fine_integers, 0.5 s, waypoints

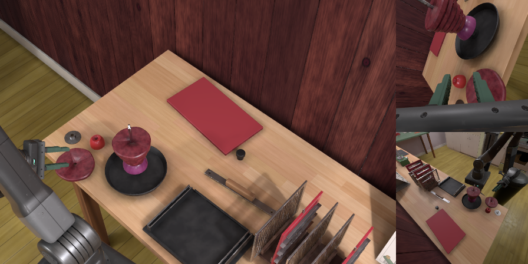R 285 251 126, 79 -38 -49, -61 -32 -73, 37. Base. Camera -244 -587 1420, 51 34 -79, 56 -83 0
28522,25118,12626,-18879,16393,-14140,3713,0,0,0

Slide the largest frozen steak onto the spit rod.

24427,29064,5729,-14272,14199,-12987,3713,-4,-3,0
